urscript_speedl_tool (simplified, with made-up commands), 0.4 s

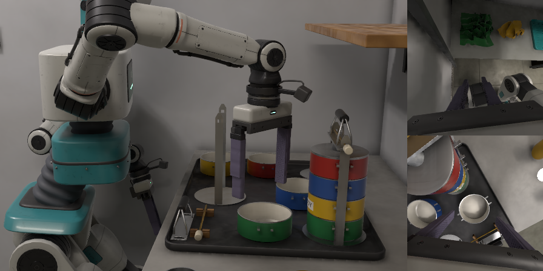R 117 336 968, -1 100 0, -72 -1 -69, 124. L -145 676 1504, 31 93 -19, 2 -21 -98, 40. Base. Camera 1265, 0 24 97, 100 0 0

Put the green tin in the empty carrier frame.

right: speedl(in_tool([0.020, -0.007, 0.066, 0.00, -0.01, 0.15]), a=5)
right: rq_move(8)
left: speedl(in_tool([-0.001, -0.001, 0.000, 0.00, 0.00, 0.00]), a=5)
left: rq_move(176)
set_base([0.000, 0.000, 0.000])
